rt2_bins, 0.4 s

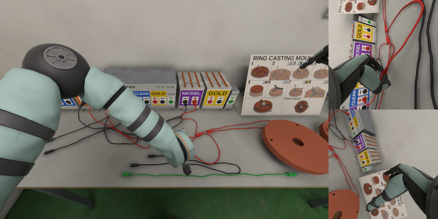R 471 -411 343, 11 -27 -96, 93 36 0, 61, tips 13 -11 103, 13 89 104, 5 37 63. L 458 -37 46, 29 37 -88, -79 61 0, 1, tips 16 -30 89, 15 -48 91, 5 -38 53. Base. Head 0 34. Camera 183 -3 509, 70 0 -72, 0 -100 0

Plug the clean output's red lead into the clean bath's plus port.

0 128 128 128 128 128 128 64 128 128 128 128 128 128 128 128 128 136 193 157 127 129 95 255 128 125 126 129 130 125 128 128 129 128 128 128 128 128
